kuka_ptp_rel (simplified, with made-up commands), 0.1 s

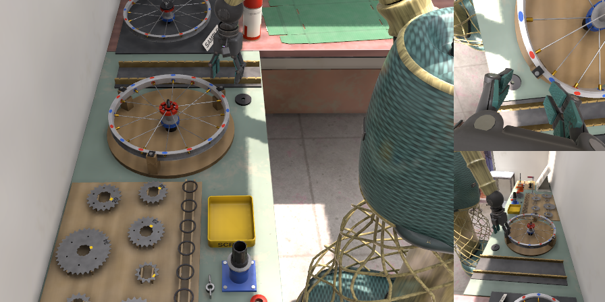R joints 146 12 -10 122 -3 -22 90, 607 -351 135, 2 5 -100, 98 -21 1, 71. Torso joints 787. Base. Camera 375 948 1130, 12 -69 -72, -98 -18 0

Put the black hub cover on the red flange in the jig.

PTP_REL {A1 -0.74, A2 0.14, A3 -0.95, A4 1.11, A5 -0.33, A6 1.77, A7 -0.52}
GRIP(75.9)
